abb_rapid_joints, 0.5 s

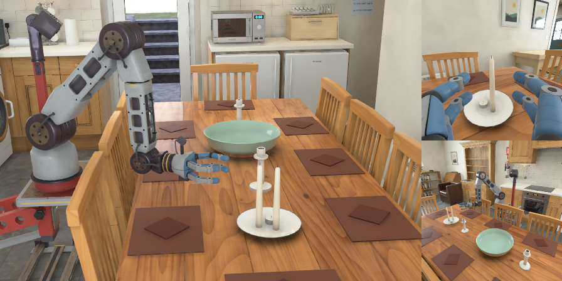R joints 24 39 139 0 -88 90, 855 -243 182, 92 -40 0, -40 -92 0, 70, tips 19 -42 147, 18 43 147, -18 43 147, -18 -42 147. Torso joints 344. Base. Camera 759 -1621 741, 5 95 -32, 100 -6 -2
MoveAbsJ [23.9,39.3,138.8,-0.3,-87.9,90.0], vmax, fine, tool0;
g_MoveTo 69.5;
Set_thumb [18.7,-42.3,147.1];
Set_index [18.4,43.2,147.2];
Set_middle [-18.4,43.0,146.7];
Set_ring [-18.4,-42.4,146.8];
Set_torso [344.1];
Set_base [0.0,0.0,0.0];

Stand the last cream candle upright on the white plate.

Stop;
